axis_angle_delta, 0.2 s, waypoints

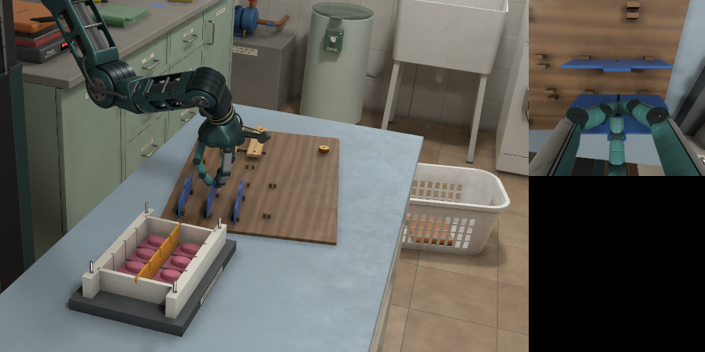R 525 -77 74, -6 -1 -100, -33 -94 3, 1, tips 0 -6 153, 7 4 152, -11 6 152. Base. Camera 984 -1466 800, -22 87 -44, 96 28 8

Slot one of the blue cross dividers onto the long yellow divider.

position: 0.0 0.0 2.7; rotation: 0.03 0.94 0.33 0.1; gripper: 0.0; thumb: 0.0 0.9 -0.5; index: -0.9 -0.5 -0.6; middle: 1.1 -0.6 -0.6
base: 0.0 0.0 0.0
